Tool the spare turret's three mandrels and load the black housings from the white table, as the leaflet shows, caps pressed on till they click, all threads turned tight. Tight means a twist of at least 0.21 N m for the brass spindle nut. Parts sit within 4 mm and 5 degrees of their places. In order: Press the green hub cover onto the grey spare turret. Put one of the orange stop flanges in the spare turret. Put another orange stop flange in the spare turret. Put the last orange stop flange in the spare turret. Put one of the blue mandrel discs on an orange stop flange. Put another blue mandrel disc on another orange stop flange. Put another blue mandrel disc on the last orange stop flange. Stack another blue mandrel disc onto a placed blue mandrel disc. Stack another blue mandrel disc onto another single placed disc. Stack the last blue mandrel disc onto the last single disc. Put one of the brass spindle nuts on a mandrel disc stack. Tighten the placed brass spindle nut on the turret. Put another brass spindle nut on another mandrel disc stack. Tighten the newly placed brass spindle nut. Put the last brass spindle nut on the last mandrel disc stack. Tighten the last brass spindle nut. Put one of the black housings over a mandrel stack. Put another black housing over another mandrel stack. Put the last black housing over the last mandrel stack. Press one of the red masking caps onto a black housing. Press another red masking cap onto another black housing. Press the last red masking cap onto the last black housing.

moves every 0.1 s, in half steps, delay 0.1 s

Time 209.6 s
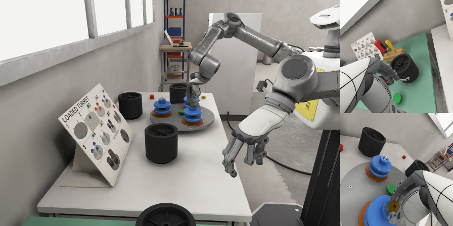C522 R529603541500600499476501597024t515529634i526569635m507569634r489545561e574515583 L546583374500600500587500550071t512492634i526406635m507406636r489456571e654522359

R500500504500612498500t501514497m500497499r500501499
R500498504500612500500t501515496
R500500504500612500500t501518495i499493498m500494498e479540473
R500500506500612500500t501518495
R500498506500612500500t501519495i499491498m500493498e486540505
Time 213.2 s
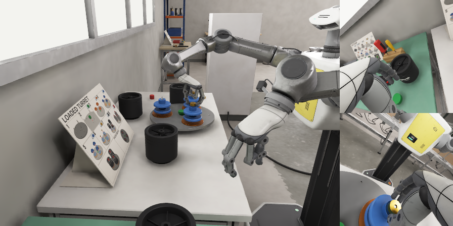C522 R529603541500600498599500488034t514526634i526575636m507575635r489545565e569534590 L546583374500600500587500550071t512492634i526406635m507406636r489456571e654522360

R502498500504388500500r500499506
R502496500504388502500
R502498500504388502500
R502498502502386502500e510454466
R502498502502386502500
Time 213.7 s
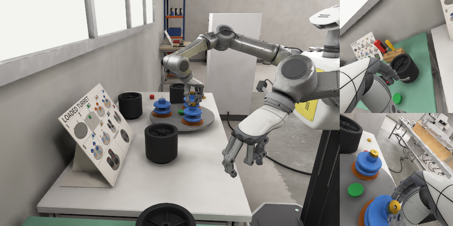C522 R529604541501600499563501578034t514526634i525576636m507576636r489544571e569526577 L546583374500600500587500550071t512492634i526406635m507406636r489456571e654521360

R502496502502386504500
R500496500502388504500
R500496502502388502500
R502496502500386502500e530456541
R502496502500388502500
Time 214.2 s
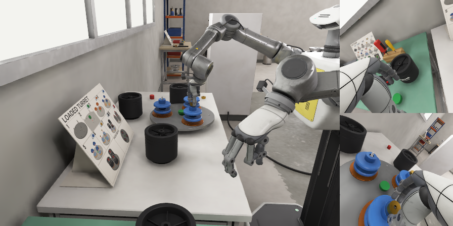C522 R529604541501600500466500594034t514526634i525576636m507576636r489544571e575513583 L546583374500600500587500550071t512492634i526406635m507406636r489456571e654521360

R504496500500388502500t500501500
R504498500498388502500
R504498502498388502500e541496596
R504498502498386502500
R504498502498388500500
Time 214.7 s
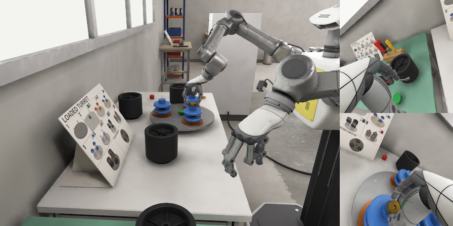C522 R529604540501600501402500521033t515526634i525576636m507576636r489544571e585511605 L546583374500600500587500550071t512492634i526406635m507406636r489456571e654522360

R504498502496398500500e540530588
R504498502496408500500
R504496502496416502500
R502496502494428502500
R500498502494450502500
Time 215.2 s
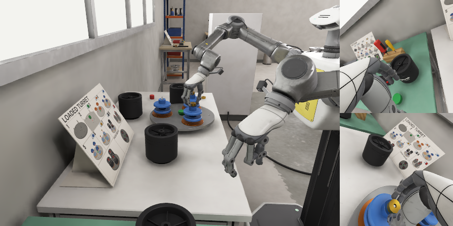C522 R529603540500600502417501444033t515526634i525576636m507576636r489544571e593520623 L546583374500600500587500550071t512492634i526406635m507406636r489456571e654522360

R500498502496474500500
hold
hold
hold
hold
